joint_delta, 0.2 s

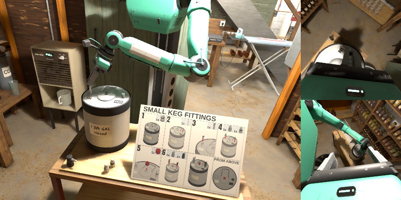R joints 85 38 -27 141 -72 89 7, 320 -81 749, 24 72 -66, 93 3 37, 110. L joints 41 23 -52 102 -142 79 17, 624 37 316, 41 -32 -86, -63 -78 -1, 11. Torso joints 863. Base. Camera 1149 655 687, -75 -44 -49, -54 84 8

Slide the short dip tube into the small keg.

L497500498495498494498489
